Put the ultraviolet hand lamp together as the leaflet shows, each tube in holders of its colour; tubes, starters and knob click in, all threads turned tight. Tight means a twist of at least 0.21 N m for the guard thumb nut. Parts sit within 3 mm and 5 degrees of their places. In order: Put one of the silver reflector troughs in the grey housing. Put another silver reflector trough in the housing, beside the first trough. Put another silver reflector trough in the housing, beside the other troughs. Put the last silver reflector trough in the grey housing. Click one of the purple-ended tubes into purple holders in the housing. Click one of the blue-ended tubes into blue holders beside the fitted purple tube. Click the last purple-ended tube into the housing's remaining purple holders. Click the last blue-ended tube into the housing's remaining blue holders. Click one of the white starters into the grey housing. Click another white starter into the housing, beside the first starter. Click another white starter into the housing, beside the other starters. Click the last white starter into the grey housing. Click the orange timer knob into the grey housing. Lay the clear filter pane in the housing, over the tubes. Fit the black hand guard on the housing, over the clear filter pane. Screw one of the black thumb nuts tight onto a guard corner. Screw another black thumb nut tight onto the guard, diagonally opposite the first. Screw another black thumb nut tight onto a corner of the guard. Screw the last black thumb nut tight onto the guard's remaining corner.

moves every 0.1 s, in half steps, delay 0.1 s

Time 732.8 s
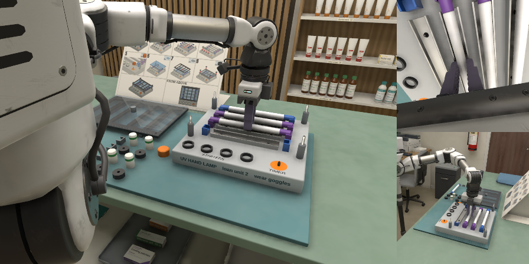C528 R531582404501600500539500592015e446516374

hold
R497516500
R497508500
R500500500
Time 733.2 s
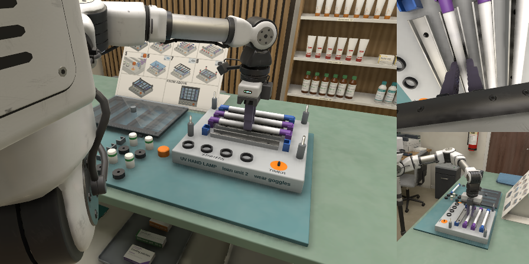C528 R531582404501600500539499592015e446516374

R500492500
hold
R498490501
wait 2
R498492501500500500512
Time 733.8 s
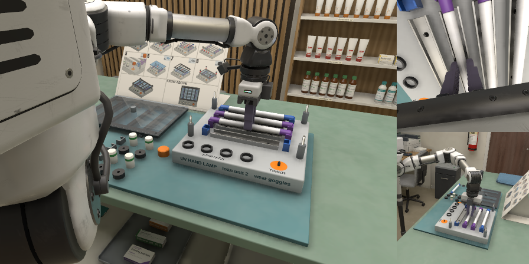C528 R531582404501600500539500592015e446515374

hold
hold
hold
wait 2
R502488499
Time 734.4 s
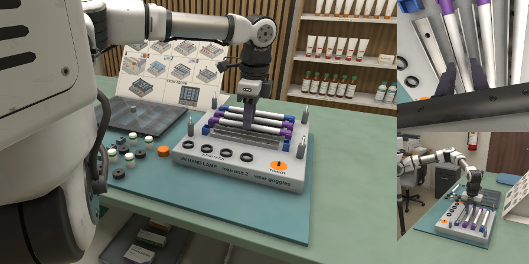C528 R531581404501600500539500592027e446515374

R499466498
R486444496
R462434496
R435444493
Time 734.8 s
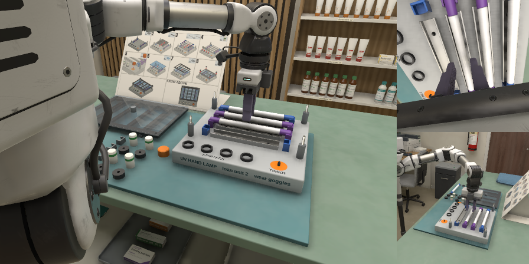C528 R528571404501600500539500592027e443510372

R406470490
R390492487
R385500487
R385502487498500501500
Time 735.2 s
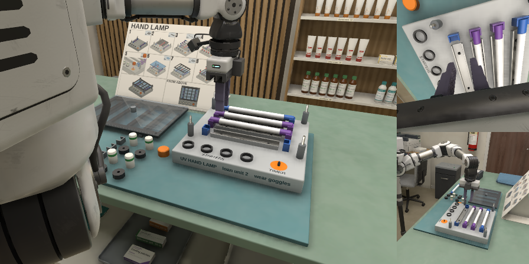C528 R510567402501600500539499592027e429507366

R383502485
R385502484
R383502485
R385502487498500501503
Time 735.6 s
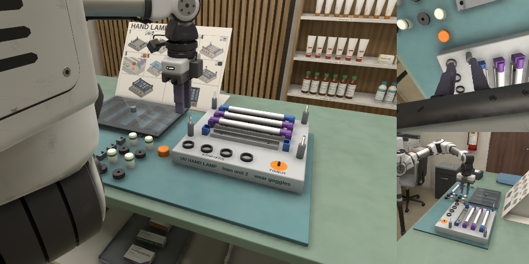C528 R486567399501600500539500592027e409508355

R385502487
R386502486
R383500485
R383500485
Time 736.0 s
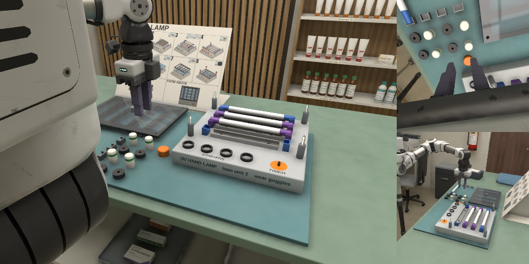C528 R462568396501600500539500592030e394510340

R385502487
R386502486
R386502486
R383500485
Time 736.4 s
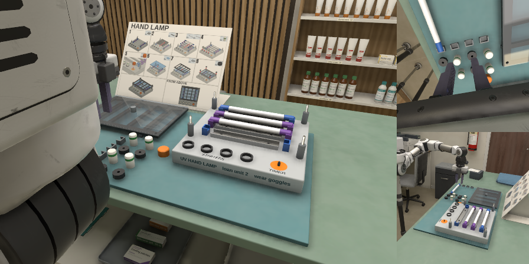C528 R438568393501600500539500592030e383512324

R383502485
R396514488
R417532490
R444550494
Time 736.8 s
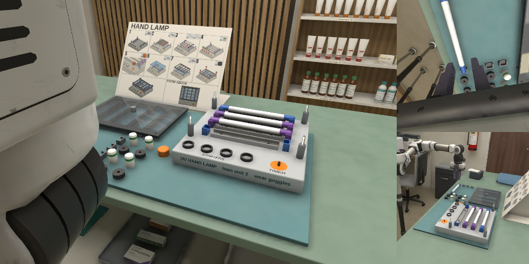C528 R416570390501600500539500592030e377516310

R470564497
R490566498
R500558500
R500540500
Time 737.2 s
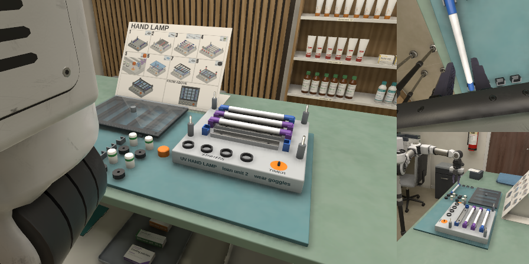C528 R410582389501600499539500592030e375522306

R500520500
hold
hold
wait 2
R503514500
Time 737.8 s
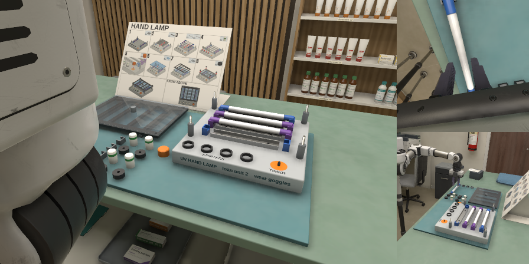C528 R410586389500600500539500592030e375525306

R504530499
R504538499
R501534502
R500520500
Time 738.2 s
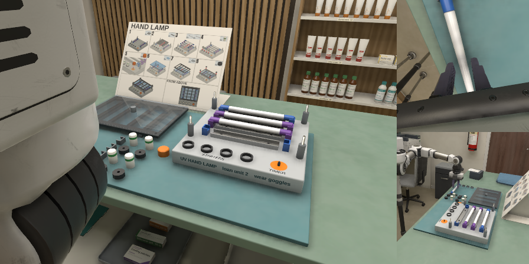C528 R411592389500600500539500592030e374527307

hold
hold
R500500500500500500470
hold
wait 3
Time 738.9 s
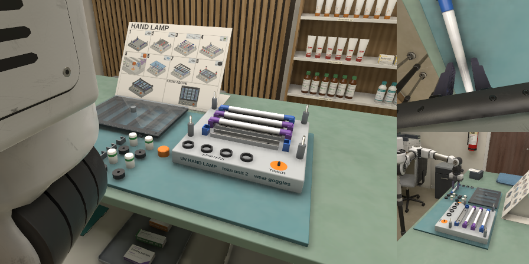C528 R411594389500600499539500592030e374528307

hold
hold
hold
hold
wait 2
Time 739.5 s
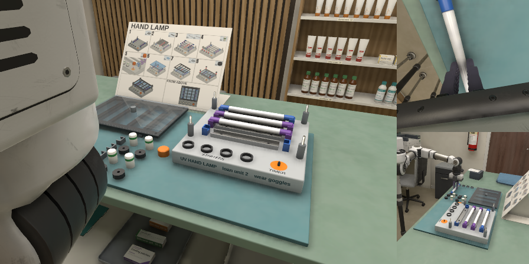C528 R411594389500600499539500592015e374528307

hold
R501478502
R506456500
R527440500
R552442502
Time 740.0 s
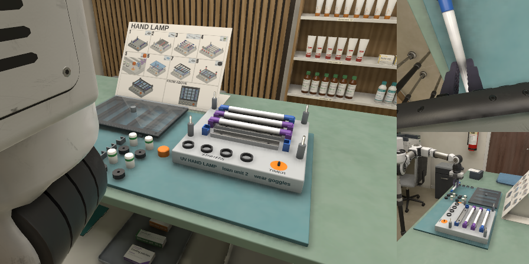C528 R412588389500600500539500592015e375526307

R582454505500500500500
R600470505
R609478506
R610480504
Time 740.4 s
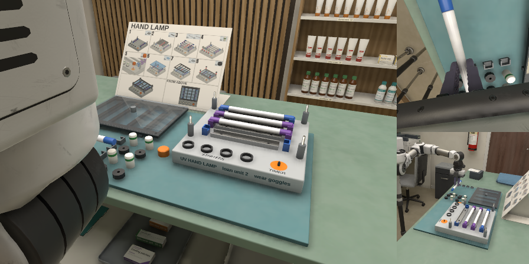C528 R429579390500600500539500592015e377520314

R610480504
R609480503502500499500
R609478503
R609478503
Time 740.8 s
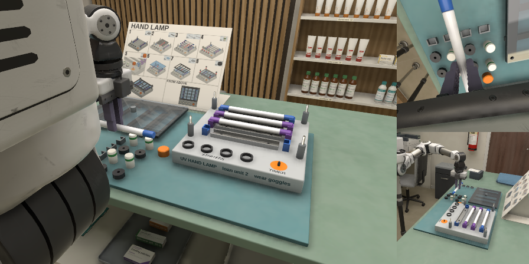C528 R452575391500600500539500592015e384516328

R610480504
R609480506
R609478506
R607478504
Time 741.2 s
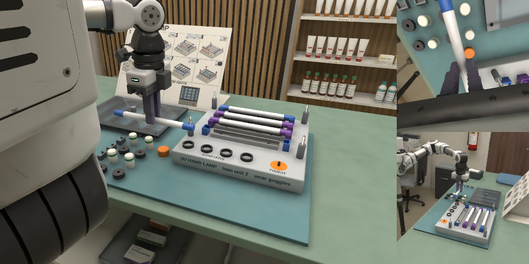C528 R474571392500600500539500592015e395512343

R609480503
R610480504
R610480504
R607478504
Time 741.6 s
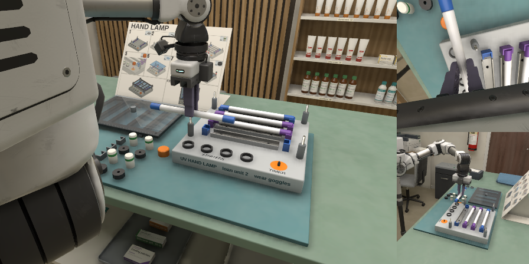C528 R497566393500600500539500592015e411508356

R609480503
R606484503
R592504505
R571526505
